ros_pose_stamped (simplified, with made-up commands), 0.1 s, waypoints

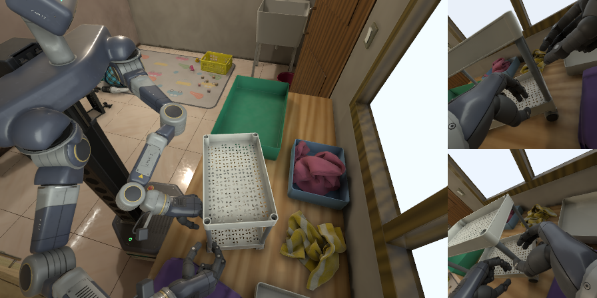R 488 -365 202, -2 91 -42, 100 0 -5, 26, tips 15 26 124, 24 67 125, 6 68 125, -10 40 66, -21 39 60. L 451 -279 126, 38 -9 -92, -89 -31 -33, 18, tips 16 -30 123, 23 -63 125, 6 -64 124, -10 -40 65, -21 -39 59. Base. Camera 547 -509 788, -7 64 -76, 99 12 1
right_pose: {position: {x: 0.4878, y: -0.3647, z: 0.2020}, orientation: {x: -0.606, y: -0.587, z: -0.366, w: 0.394}}
right_gripper: {position: 0.0262}
right_thumb: {thumb_x: 0.0151, thumb_y: 0.0262, thumb_z: 0.1241}
right_index: {index_x: 0.0236, index_y: 0.0671, index_z: 0.1251}
right_middle: {middle_x: 0.0063, middle_y: 0.0677, middle_z: 0.1251}
right_ring: {ring_x: -0.0097, ring_y: 0.0403, ring_z: 0.0660}
right_little: {little_x: -0.0210, little_y: 0.0391, little_z: 0.0596}
left_pose: {position: {x: 0.4515, y: -0.2789, z: 0.1257}, orientation: {x: -0.789, y: 0.582, z: -0.183, w: 0.076}}
left_gripper: {position: 0.0184}
left_thumb: {thumb_x: 0.0156, thumb_y: -0.0302, thumb_z: 0.1234}
left_index: {index_x: 0.0233, index_y: -0.0632, index_z: 0.1248}
left_middle: {middle_x: 0.0058, middle_y: -0.0639, middle_z: 0.1242}
left_ring: {ring_x: -0.0097, ring_y: -0.0402, ring_z: 0.0654}
left_little: {little_x: -0.0211, little_y: -0.0391, little_z: 0.0589}
base: {forward: 0.0000, left: 0.0000, turn_left: 0.000}

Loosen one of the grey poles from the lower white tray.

right_pose: {position: {x: 0.4884, y: -0.3624, z: 0.2010}, orientation: {x: -0.605, y: -0.588, z: -0.363, w: 0.396}}
right_gripper: {position: 0.0282}
right_thumb: {thumb_x: 0.0151, thumb_y: 0.0251, thumb_z: 0.1240}
right_index: {index_x: 0.0233, index_y: 0.0682, index_z: 0.1249}
right_middle: {middle_x: 0.0060, middle_y: 0.0688, middle_z: 0.1249}
right_ring: {ring_x: -0.0098, ring_y: 0.0397, ring_z: 0.0657}
right_little: {little_x: -0.0210, little_y: 0.0381, little_z: 0.0596}
left_pose: {position: {x: 0.4671, y: -0.2749, z: 0.1117}, orientation: {x: -0.788, y: 0.582, z: -0.187, w: 0.076}}
left_gripper: {position: 0.0225}
left_thumb: {thumb_x: 0.0151, thumb_y: -0.0286, thumb_z: 0.1235}
left_index: {index_x: 0.0237, index_y: -0.0664, index_z: 0.1253}
left_middle: {middle_x: 0.0068, middle_y: -0.0659, middle_z: 0.1251}
left_ring: {ring_x: -0.0098, ring_y: -0.0407, ring_z: 0.0647}
left_little: {little_x: -0.0206, little_y: -0.0391, little_z: 0.0600}
base: {forward: 0.0003, left: 0.0005, turn_left: 0.000}
